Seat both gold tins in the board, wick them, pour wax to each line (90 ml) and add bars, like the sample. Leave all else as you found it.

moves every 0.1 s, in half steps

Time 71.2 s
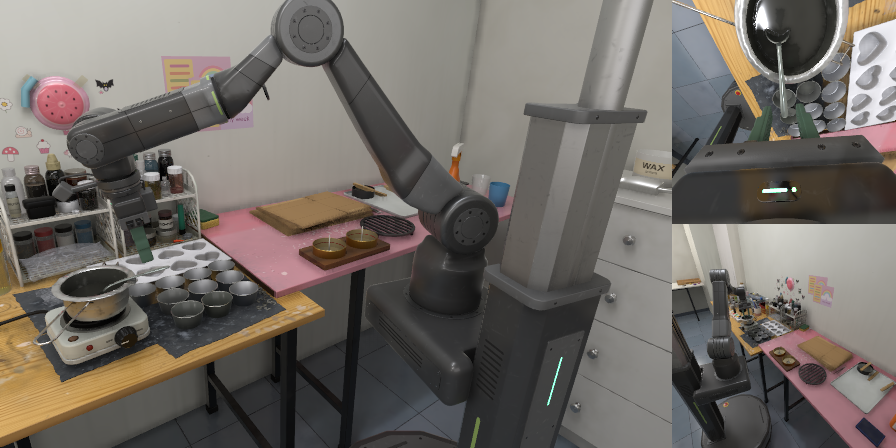C521 R418589433515598510448499585034e491488430

R502548502
R500530502
R502518502
R502508500
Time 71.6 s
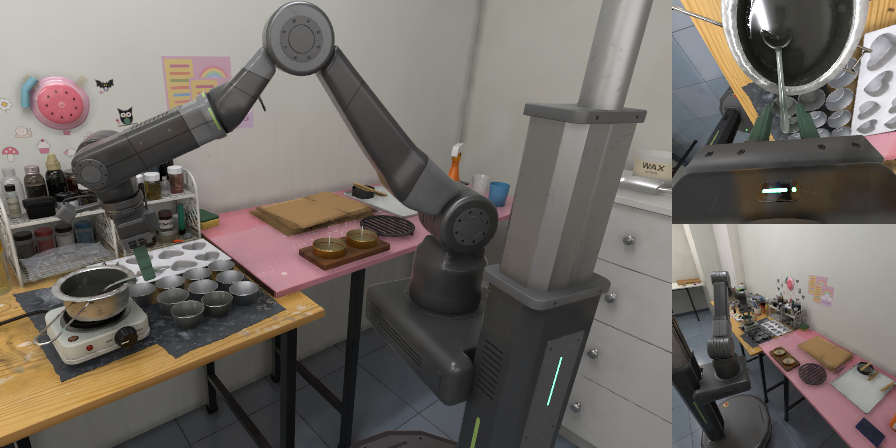C521 R418597433515598510448499585034e488490429

R502502500
hold
R502498502500500500492
hold
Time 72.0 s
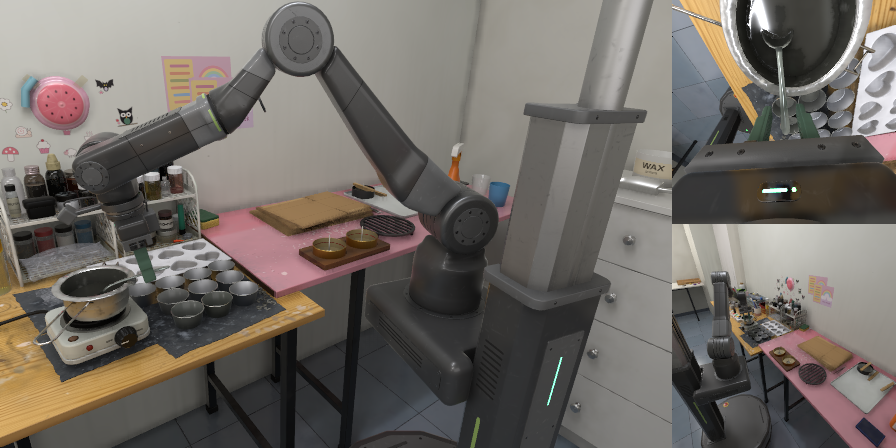C521 R419598433515598510448499585034e488491429

hold
R502500500500500500492
hold
R502498502500500500492
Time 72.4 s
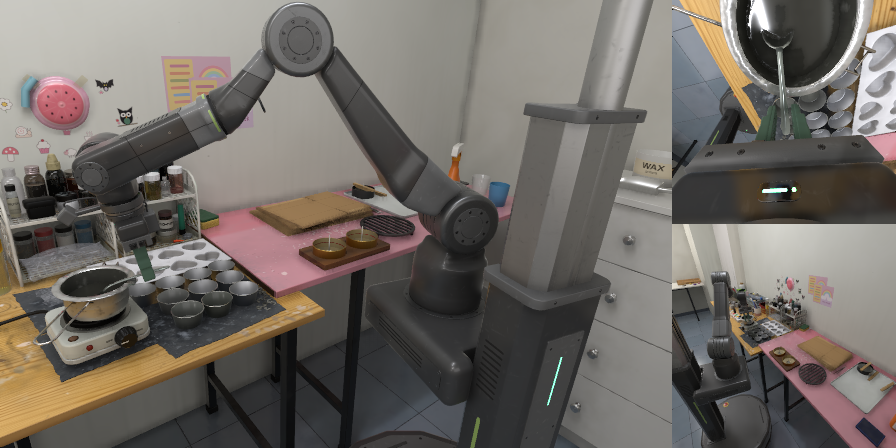C521 R419598433515598510448499585013e488491429

R500498502
R500498502500500500495
hold
hold
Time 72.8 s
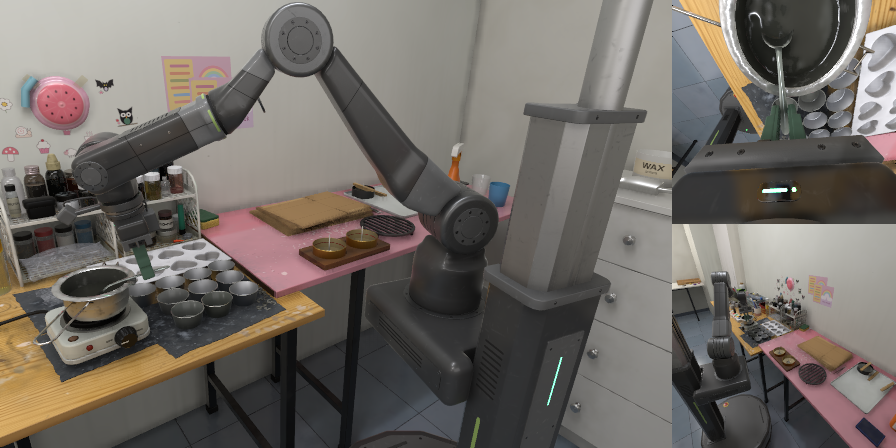C521 R418598433515598510448499585011e488491429

hold
R502498500500500500496
hold
hold
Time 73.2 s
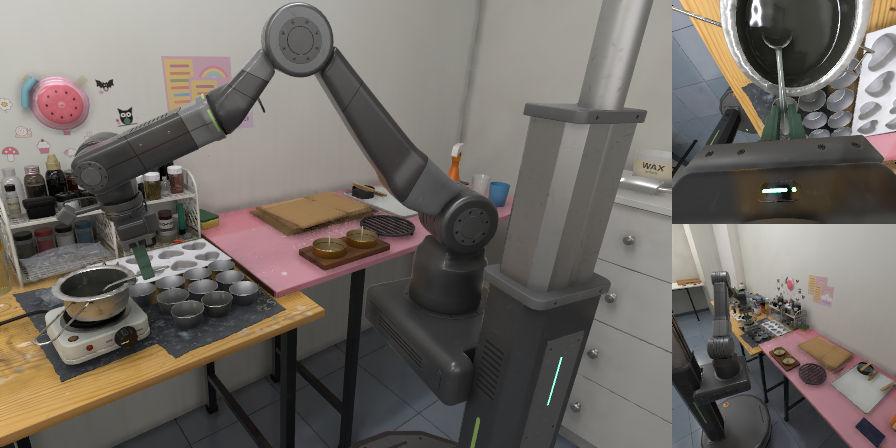C521 R418598433515598510448499585011e488491429

hold
R502476502
R502450502
R504424501
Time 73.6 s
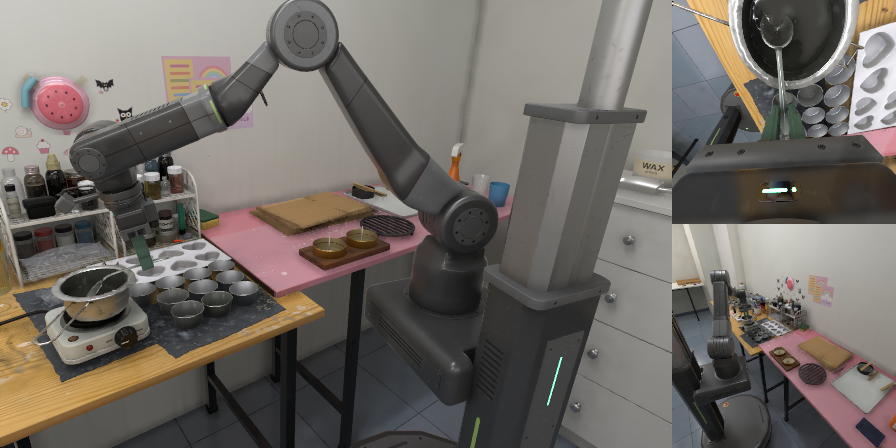C521 R418593433515598510448499585011e490489429

R509412502498498502500
R524420507494494508500
R543442511489490513500
R559466515486488518500
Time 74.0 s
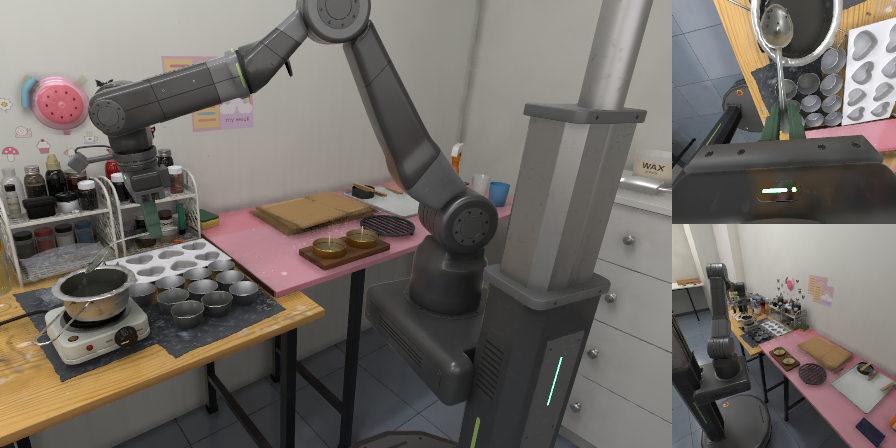C521 R425576435508600505444500583011e501478433

R569486515483484522500
R573500516481482523500
R571510517481482523500
R565522516481484523500
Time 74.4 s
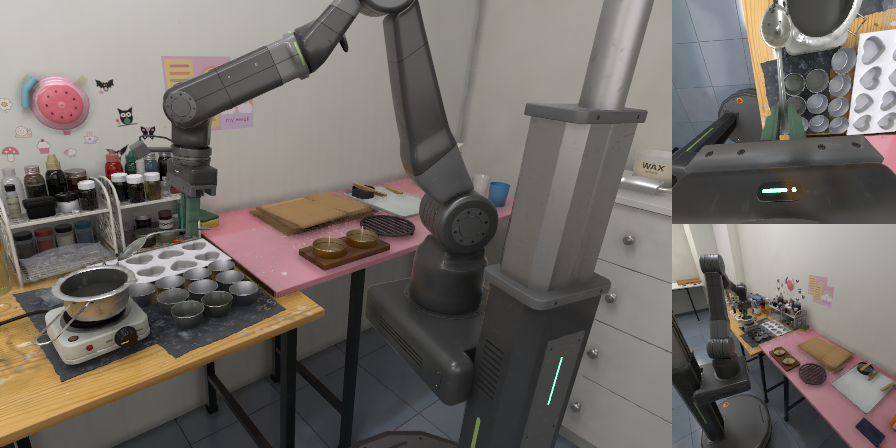C521 R440577438491599491433501575011e519467439

R560536513482486520500
R556556514491490512500
R553574515
R543588511
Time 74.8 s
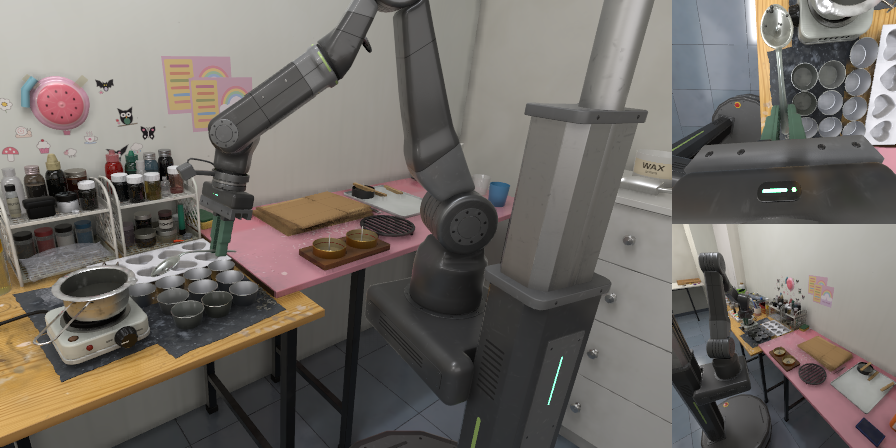C521 R451590441484597484429500571011e524465442

R535592509
R530594507
R528594508
R528594508
